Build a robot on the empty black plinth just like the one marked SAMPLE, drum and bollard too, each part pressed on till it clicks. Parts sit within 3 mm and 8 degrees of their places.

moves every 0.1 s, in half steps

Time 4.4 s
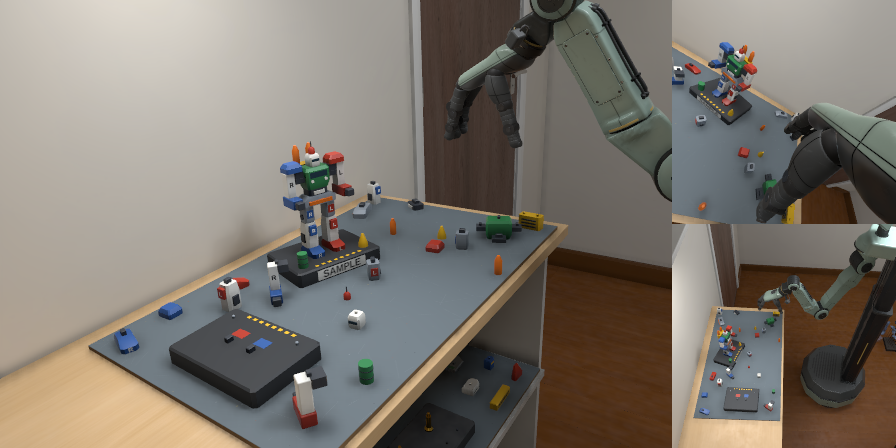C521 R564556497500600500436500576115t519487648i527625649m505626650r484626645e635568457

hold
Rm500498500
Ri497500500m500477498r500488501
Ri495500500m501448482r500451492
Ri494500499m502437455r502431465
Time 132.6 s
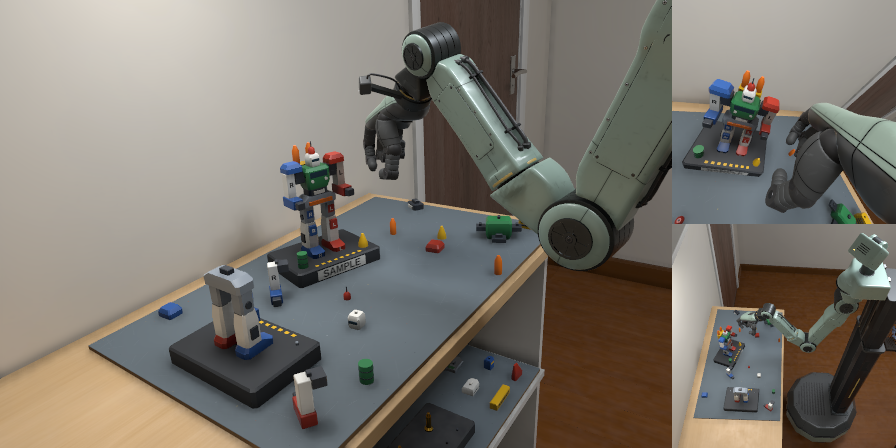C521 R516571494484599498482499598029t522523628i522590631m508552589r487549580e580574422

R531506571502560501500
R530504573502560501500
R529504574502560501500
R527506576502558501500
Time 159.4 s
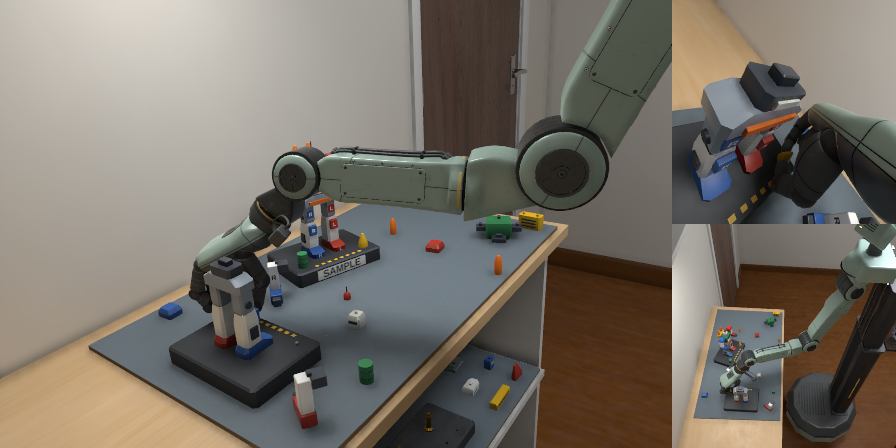C521 R450607439494600502402494516005t522537629i525570631m508554576r486552568e566547411

R502502501500500500500
hold
R500500500
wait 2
R500500503498500499500t503513494
R499502504
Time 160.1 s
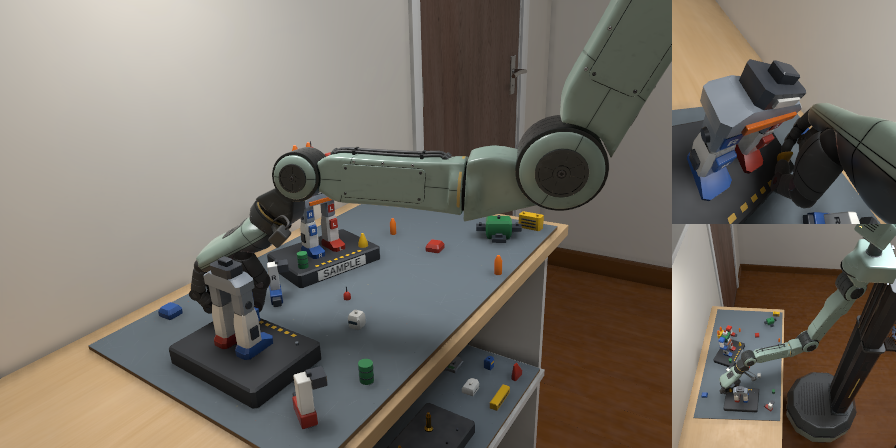C521 R450607439494600501402494516005t523537629i525569631m508554576r486552568e566547411

hold
R500504500
R500506500
R500508500
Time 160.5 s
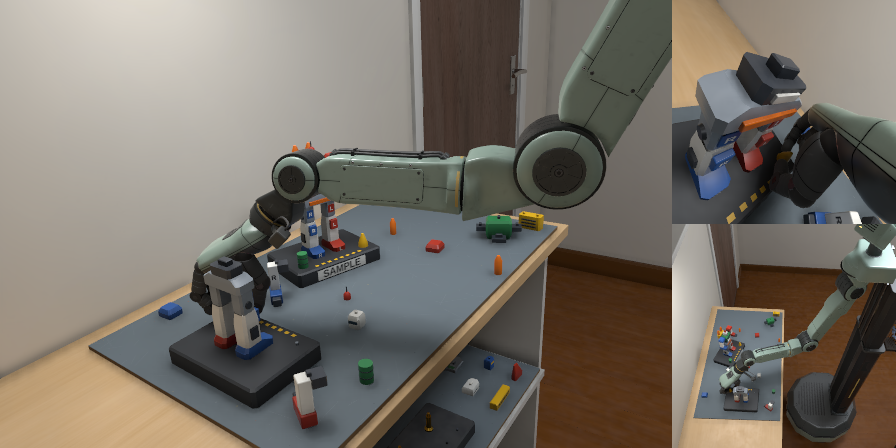C521 R450608439495600501402495516006t524537629i525569631m508554576r486552568e565547411

R500508500
R500508500
R500506500
hold
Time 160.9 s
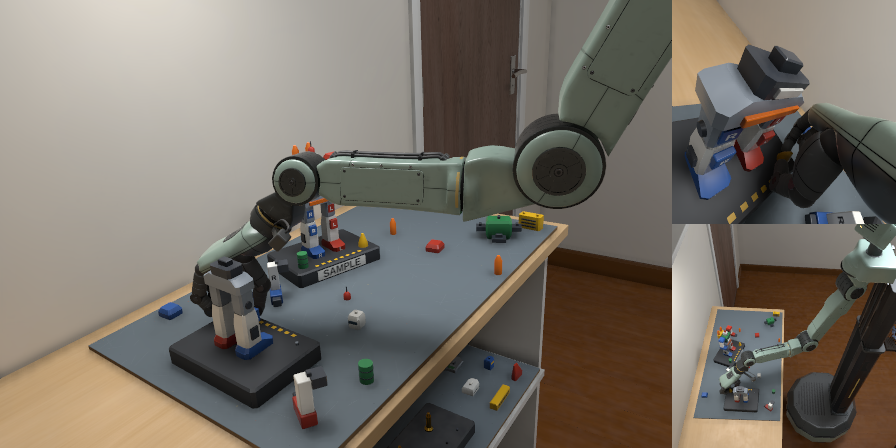C521 R450609439494600501402494516006t524537629i525569631m508554576r486552568e565547411

hold
R500512500t501514493i502486492
R501518498t501515493
R501524498
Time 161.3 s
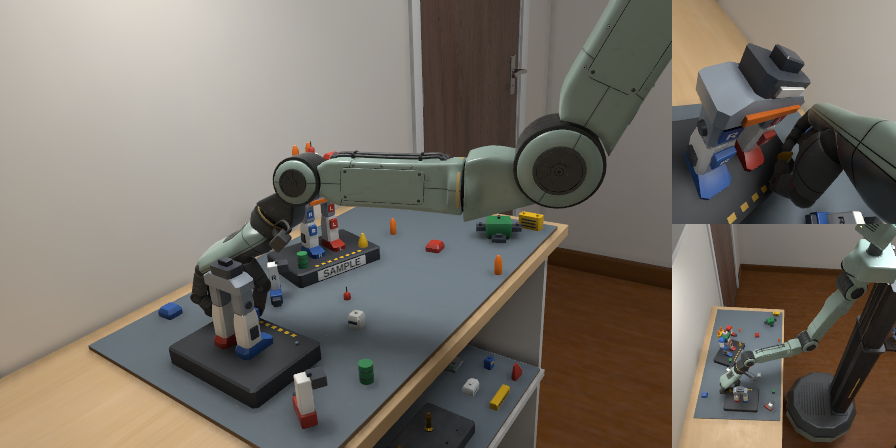C521 R450609439494600501402494517006t524537629i524569631m508554576r486552568e565546411

R501528498
hold
hold
R500516500
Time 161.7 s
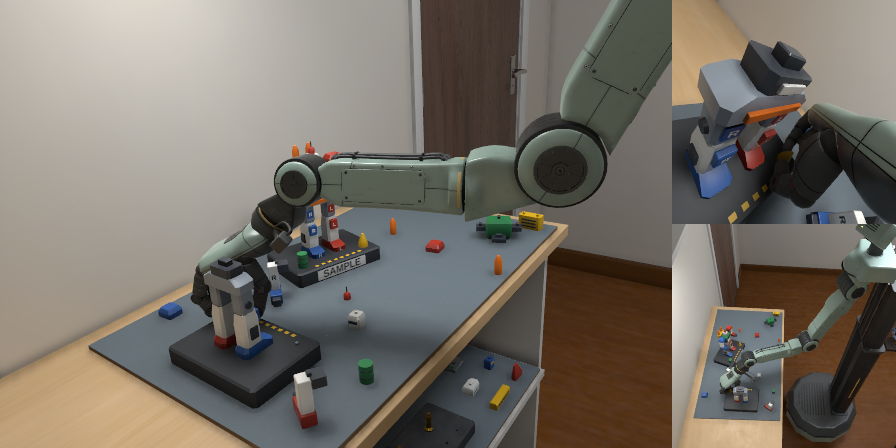C521 R450609439494600501402494517006t524537628i524570631m508554576r486552568e565546411

R500508500
R500500500
R500496500
R500496500
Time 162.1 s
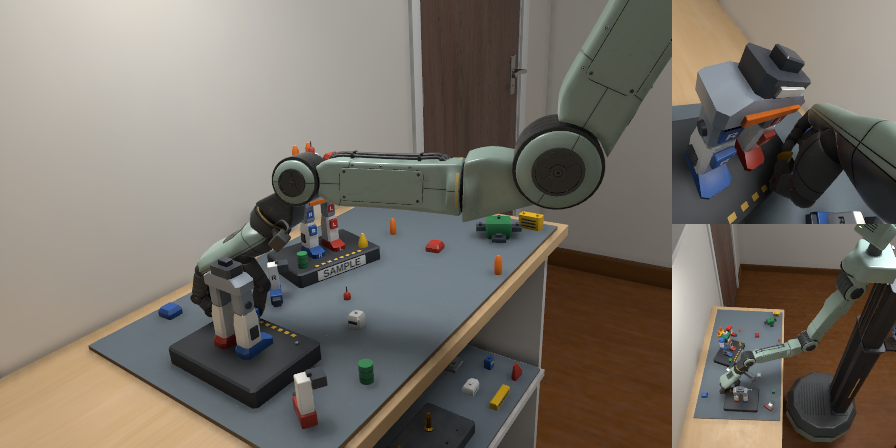C521 R450609439495600501401495516006t524537629i524569631m508554576r486552568e565547411

hold
hold
R500494500t500508497i502493496
Rt500499500i500499500
R500494500i500501500
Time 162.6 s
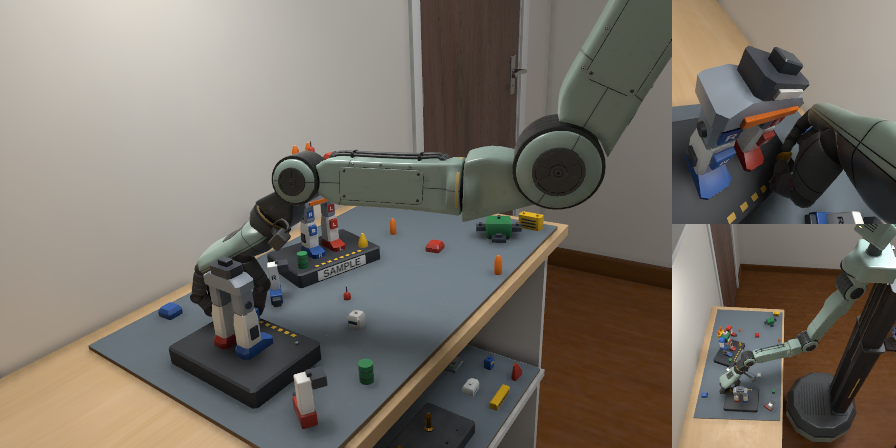C521 R450609439495600501402494516006t524536630i524569632m508554576r486552568e565547411

R500492500
R501488498t500499500i500502500
R504480498t500498500i499504500m500499503r500499502
R517458496t499495500i499508499m500498508r500497507
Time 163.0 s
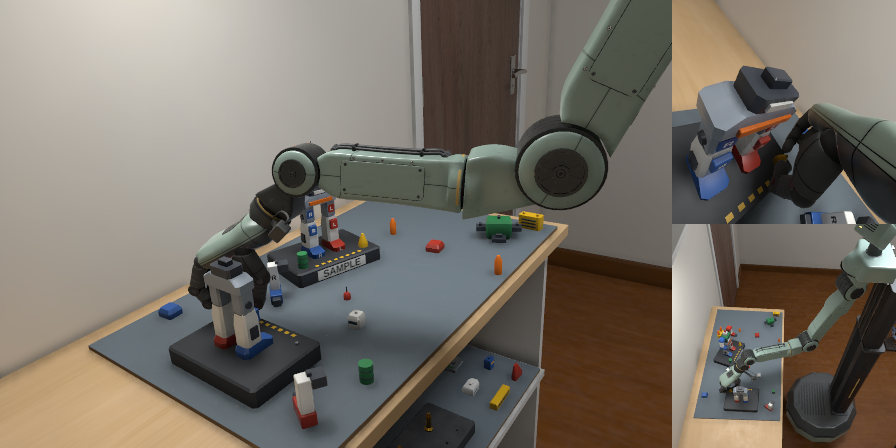C521 R450606439494600501402494516009t524535629i524572632m508554577r487552568e566547411

R535440490t499495500i499508499m500498509r500497508
R564448481498500499500t499498499m500500507r500498508
R586468476m500500505
R589488476t500502500m500500504r500500503
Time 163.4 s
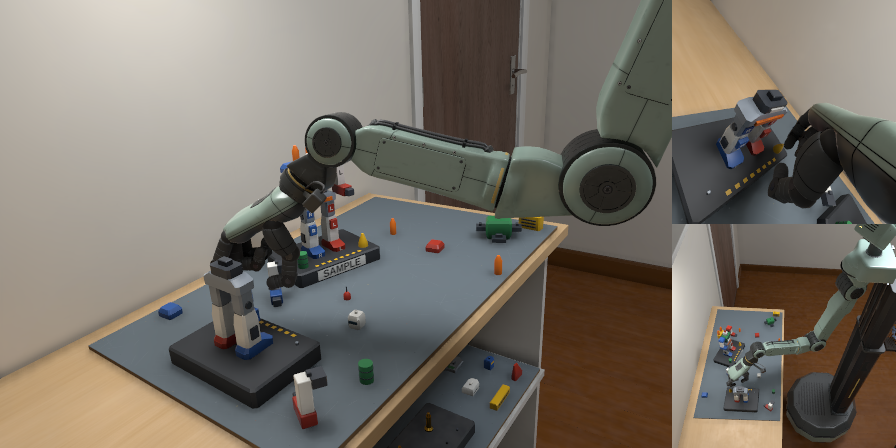C521 R466595435494600501402494517015t523532628i523580631m508552588r487548578e578552407

R576500478
R555512484t500501500r500500501
R535518490
R517516496
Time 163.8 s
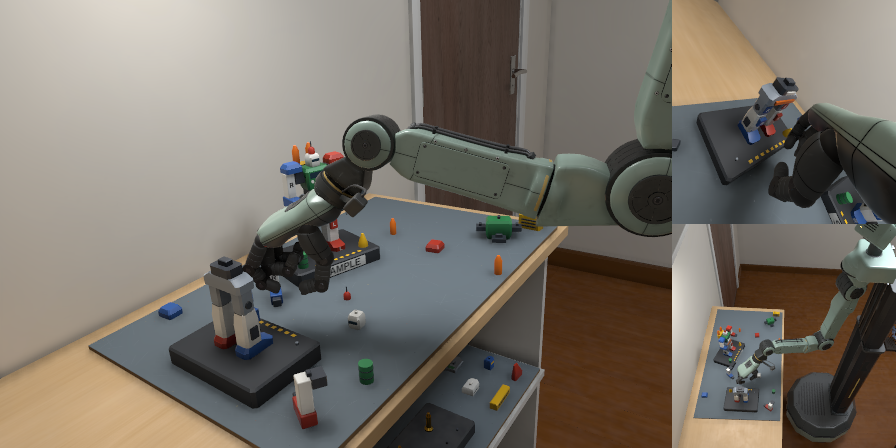C521 R476597432494600501402494517014t523533629i523580631m508552589r487548579e590554403

R506510500
hold
hold
hold
B496500500
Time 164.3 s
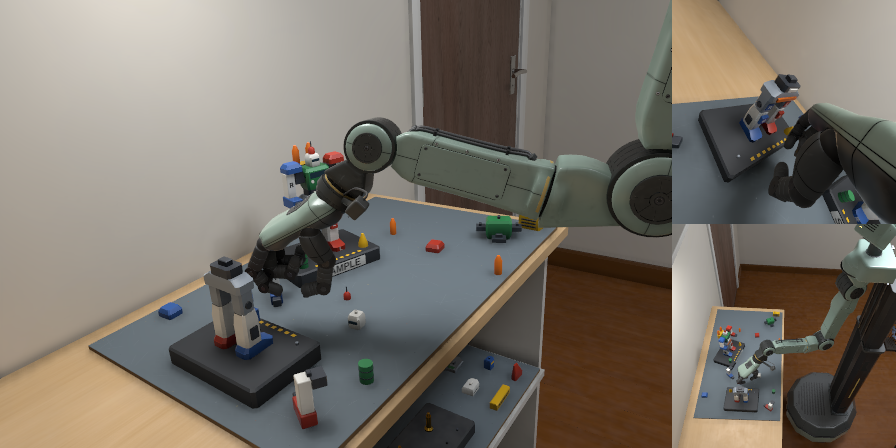C521 R477597432495600501402495517014t523533629i523580631m508552589r487548579e590554403

B485500500
B472500500
R507496495 B461500500
B456500500
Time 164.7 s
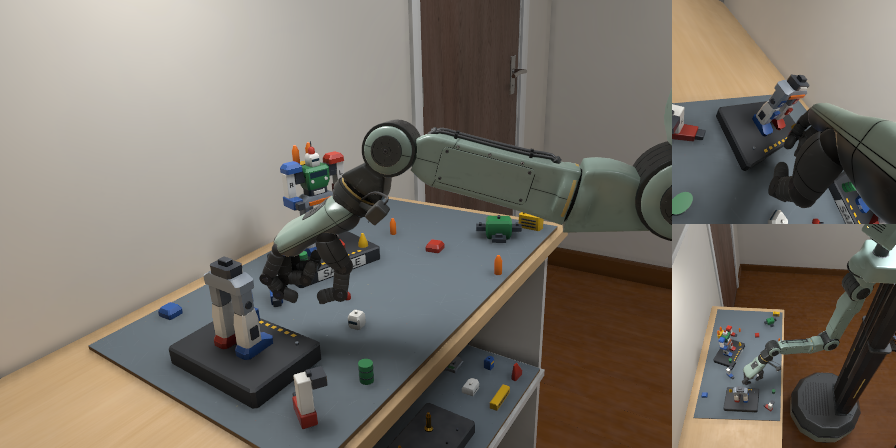C521 R485598426495600500401495517014t523533629i523580631m508552589r487548579e599554396

B458500499
B466500499
B479500500
hold
